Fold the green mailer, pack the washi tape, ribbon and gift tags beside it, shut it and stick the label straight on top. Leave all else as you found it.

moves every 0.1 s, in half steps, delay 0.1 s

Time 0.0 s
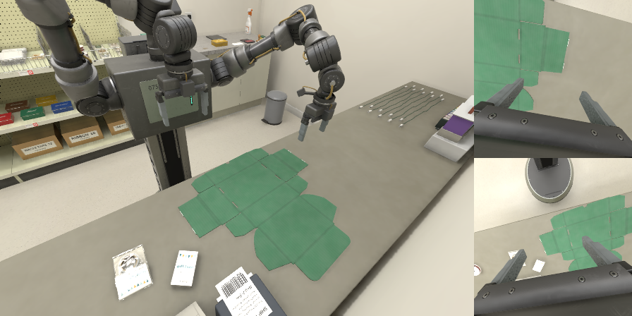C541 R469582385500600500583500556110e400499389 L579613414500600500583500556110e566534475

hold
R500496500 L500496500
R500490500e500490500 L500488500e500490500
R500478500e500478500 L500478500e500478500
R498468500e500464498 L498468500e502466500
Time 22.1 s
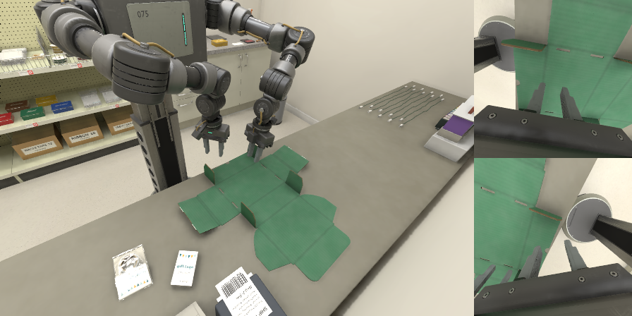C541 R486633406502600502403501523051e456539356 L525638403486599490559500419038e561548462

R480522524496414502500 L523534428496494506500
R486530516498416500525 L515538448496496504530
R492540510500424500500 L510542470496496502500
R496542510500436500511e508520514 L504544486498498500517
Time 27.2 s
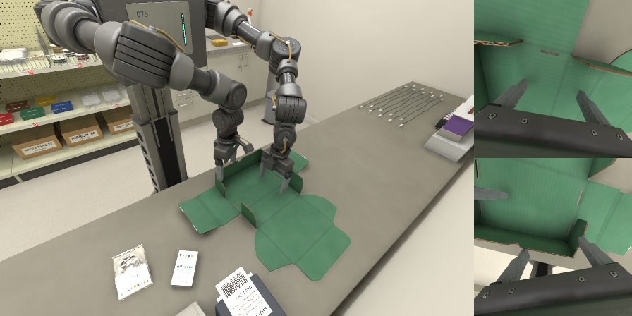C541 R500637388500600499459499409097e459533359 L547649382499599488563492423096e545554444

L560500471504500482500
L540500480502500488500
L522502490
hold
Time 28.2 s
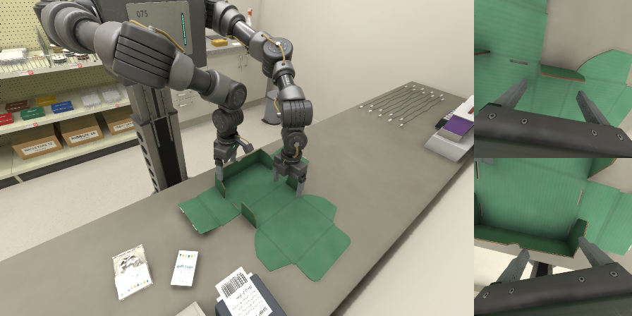C541 R500637388500600499459499409097e459533359 L556649378508599490562487423096e540554439

hold
hold
hold
R504522496508500496500 L518504508
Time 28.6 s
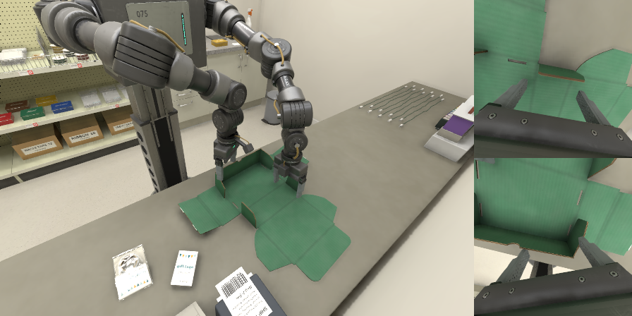C541 R500637388500600499459499409097e459533359 L556649377508599490562487423096e539554438

L534504522
R504522496506500494500 L544506529500498500500
L540508532e534492526
L524506526502500502500
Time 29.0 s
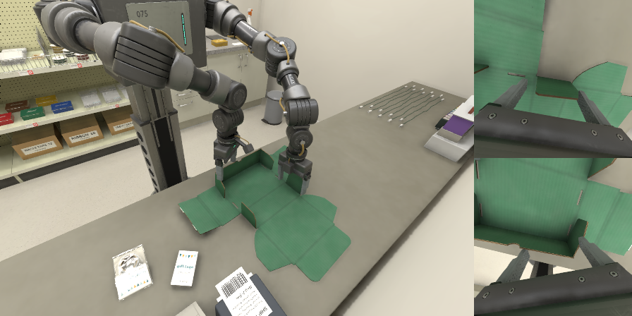C541 R500637388500600498458499409097e459533359 L562650382508599489563487423096e543554442

L506500520506500504500
L490482518508500506500
L484464520508500506500
L482458522508500508500
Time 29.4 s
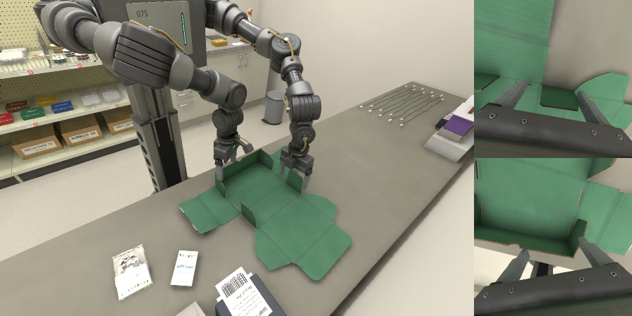C541 R500637388500600499458499409097e459533359 L563647387506600493563491423097e547551445

L480464524510500508500
L480472526510500508500
L476480526510500508500
L476490530
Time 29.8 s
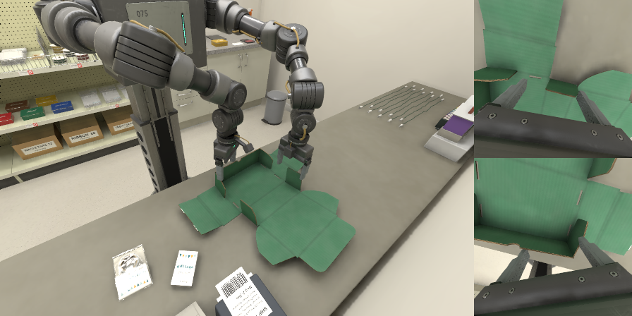C541 R499637388500600499460499408097e459533359 L559638392502600497564496423098e552545448

L474496532506502504496
L474504534506502504500
L472510534
L470518536506500506492
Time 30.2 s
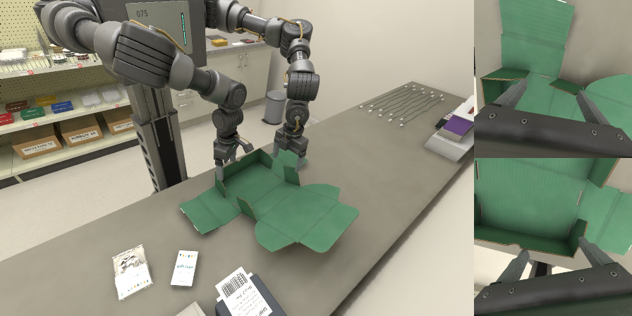C541 R499637388500600498460499408097e460533359 L555634397503600496563495423095e557542454

L468524538506500504482
L468534536504502504500
R506520496 L474540530504502502490
R506508496 L482548518
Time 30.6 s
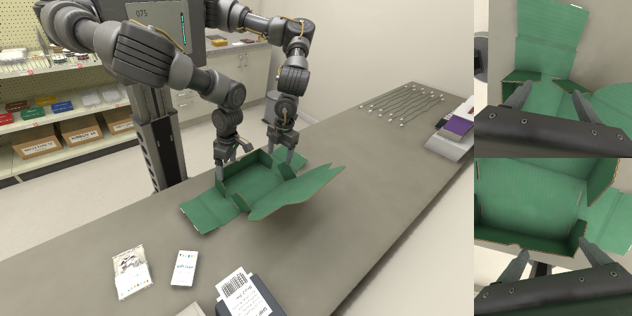C541 R499637388500600498460498408097e460533359 L549634404505600494563492423071e561542460

R504492492508506496489 L490550506506500506496
R492476472508512492500 L496548500
R477468446506516490470
R463478424504522486500e421476427
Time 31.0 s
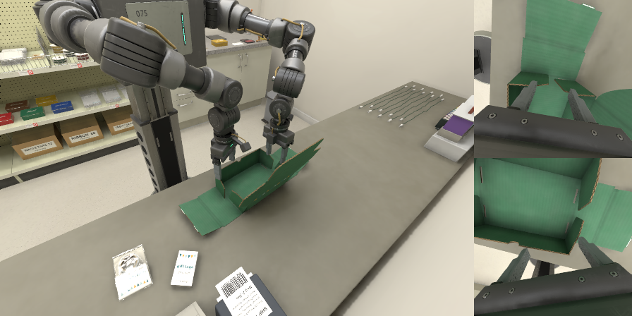C541 R498633385504600500456502410088e456531355 L547636405505600493563491423062e562544462

R455490411502526484468e407482423
R449496405502528484500
R449496401502528484476
R447502405502526482500
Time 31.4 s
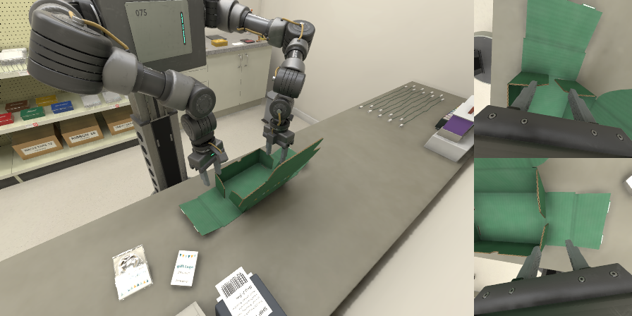C541 R487630368516599500441509420042e438528340 L547636405505600493563492423062e561544462

R447510409504524482480
R451520419506516476500
R455530431510508470484e352540462
R459540442510504464500e352550476 L502540500
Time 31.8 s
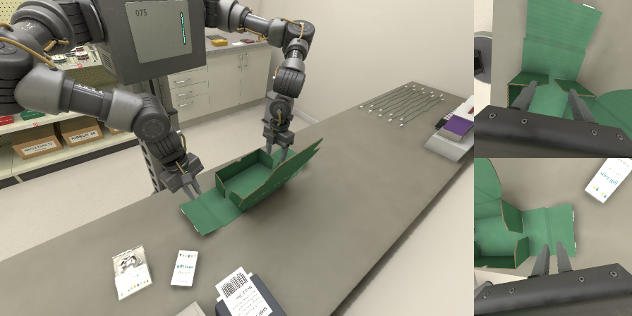C541 R475632351531595499432522430008e412531328 L547636405505600493563492423062e561544462

R465548448510502464500
R474564460512498468500
R484576468512494472500
R494568480508492480500
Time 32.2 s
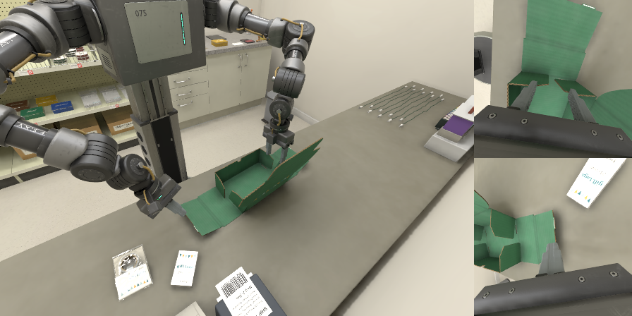C541 R467644341555583507441545433000e382547326 L547636405505600494563492423062e561544462

R502548488506494488500
R508526496
R508512498
R508506498500500500500
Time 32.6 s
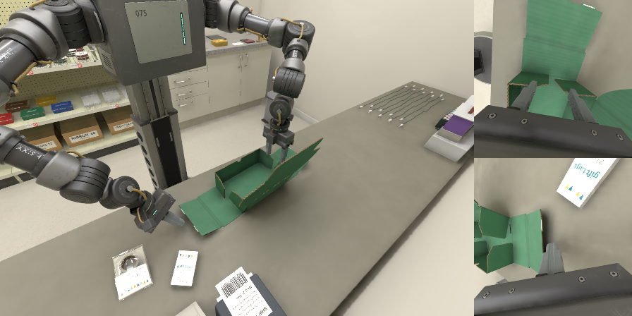C541 R466650340559580511446550432000e380552327 L547636405505600494563492423062e561544462

hold
hold
L500542502510498508500
L500544502516496512496
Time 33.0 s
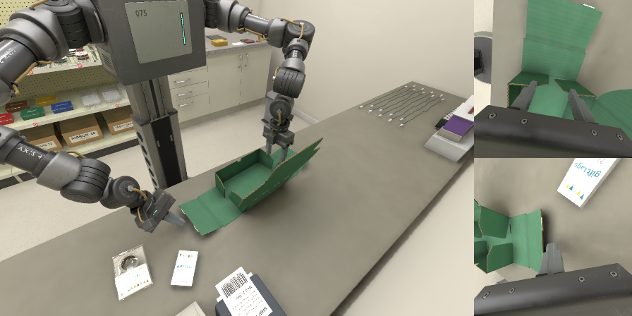C541 R466650340560580510446550432000e380552327 L547636405505600494563492423062e561544462

L498546504518498514500
L500548504516498514491
L500550504516500514500e478516470
L502546504516500514500e476510468
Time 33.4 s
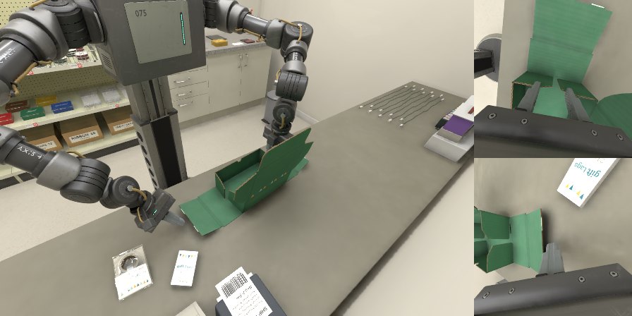C541 R466650340560580510446550432000e380552327 L545637406498600502565503424049e559545459

hold
hold
L506544500
L506544500502500502497
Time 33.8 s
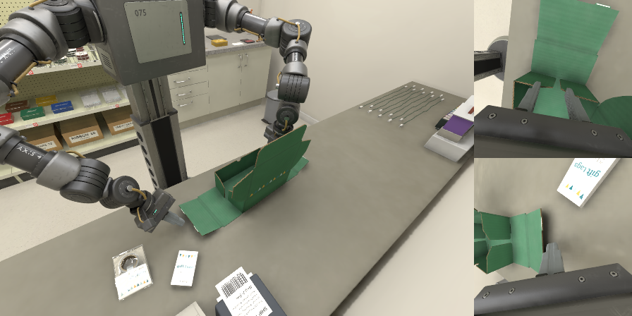C541 R466650340560580510446550432000e380552327 L545637407494600507564510424048e557543455

hold
hold
L506542500502500502504
hold
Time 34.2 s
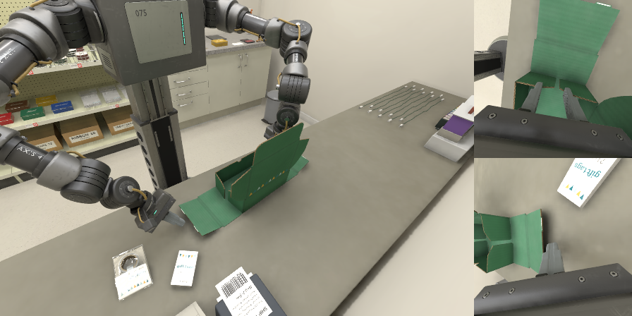C541 R466650340560580510446550432000e380552327 L545638407493599508564510424041e557543455

hold
R524508502502498500500
R542512509504496498500
R556512521506494496500
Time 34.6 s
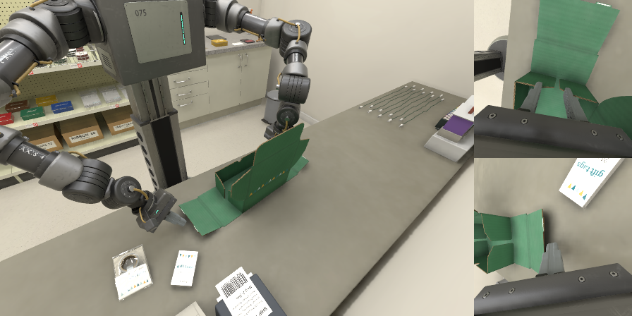C541 R468650341560579512447550432000e381552327 L545637407493599508564510424043e557543455

R556506529506496496510
R558494537504496496508
R550484531502498498518e532494498
R548456529500498498500 L506536506
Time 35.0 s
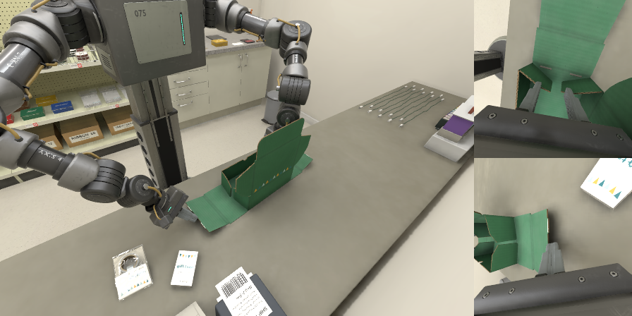C541 R476650345561578514449553432006e387555327 L545638406493599508564511424047e557543455

R550440531500498496528
R556442531498498496500
R554454525498498498528
R554460517496498494500 L500536502
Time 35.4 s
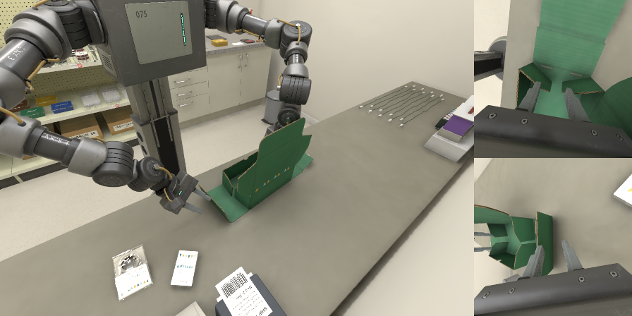C541 R485638351563576514451553431043e391550326 L546638407493599508564511424047e557544455

R556470517496498492512
R560482521496498492500
R564492523496498492500e548504507
R564510527494500494500
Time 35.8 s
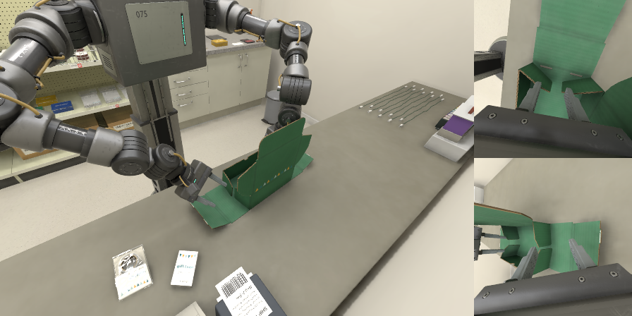C541 R496632356567573512455554429062e399548327 L546638406493599508564511424046e557544455

R560522529490502496500
R548528537484506504500
R538526540480514512490
R524528528474522524500
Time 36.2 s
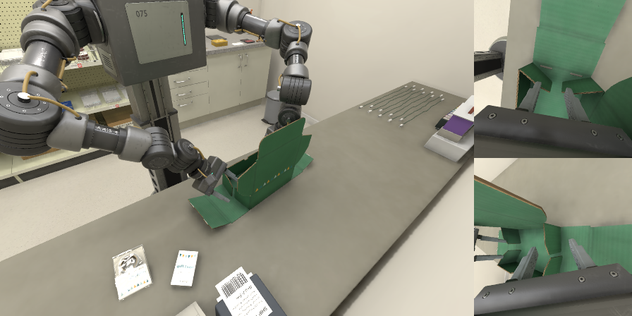C541 R507636363568574504453547426062e411552330 L546638406493599509564511424046e557544455

R512532506468526536480
R506534492466528540500e635482566
R500536488466528538491e631494580
R496534488470528536500
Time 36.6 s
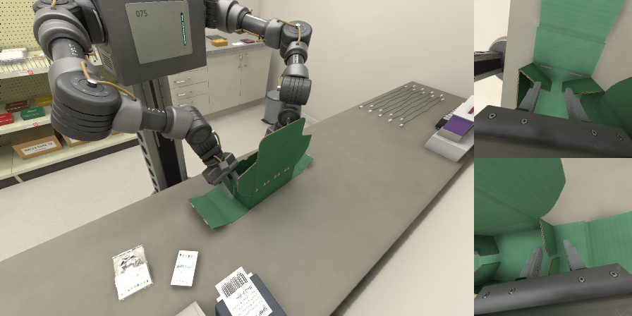C541 R508642365547585476432518429035e434550340 L546638406493599508564511424046e557544454

R494530488472526534495
R492522488480518524500
R490520486488510514471
R490514484
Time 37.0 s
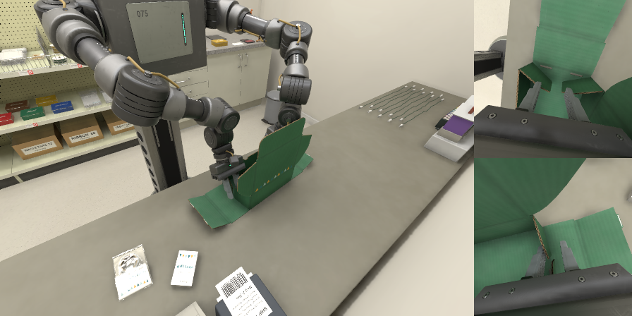C541 R508645365527586456421494438022e454553356 L546638406492599508564511424046e557544454

R492510486502500502500
R492508486508496496500
R492506484512494492500
R492504482512494490500
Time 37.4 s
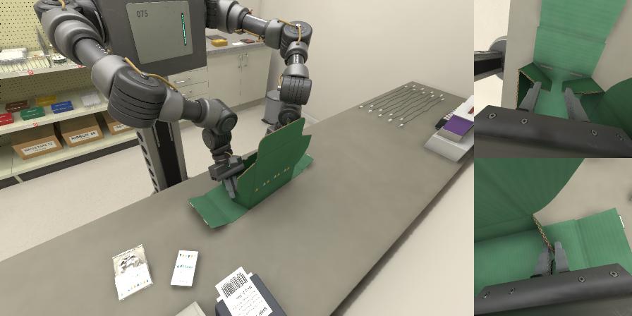C541 R507646365531586460424498436009e452553354 L545638406492599508564511424046e557544455

R492502482508496490500
R494502480504500494500
R496502480
hold
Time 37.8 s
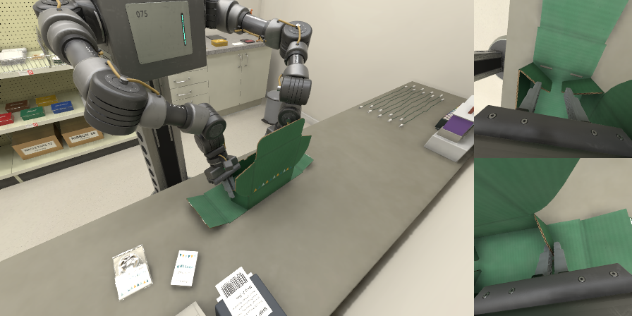C541 R507646365539587468428507431006e445552347 L545638406492599508564511424046e557544454

hold
R502502486498508500512
R508502490498508500514
R510502492 L504536506
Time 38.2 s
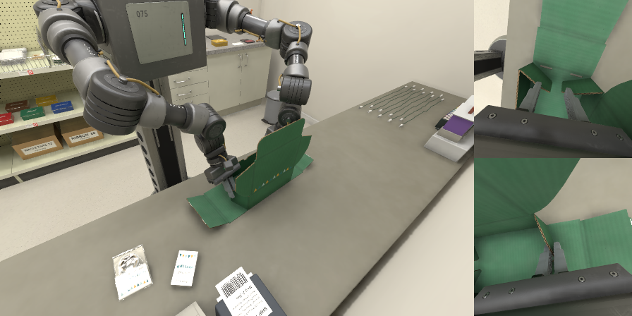C541 R507646365538587468428507431010e444552347 L545638406492599508564511424045e557544454

R508502500 L508536506
R504494504 L512536510500500498500
R498482508 L520534514
R488462516 L526534516
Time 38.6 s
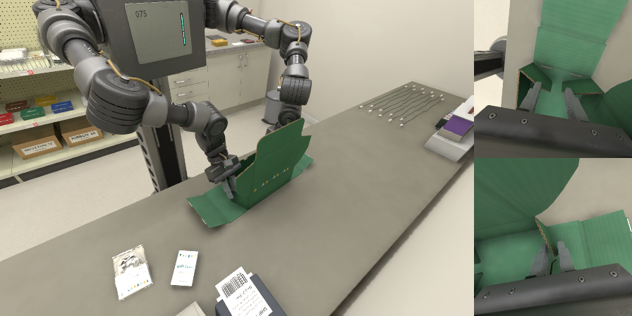C541 R507644365538586466426506433020e446552348 L545638406492599508564512424045e557544454

R478444520500500502505 L530536520
R468438510506498510500 L530536520500502496500
R462446494514498516506e474440470 L528536520
R470464486514498516500e472450470 L522538514
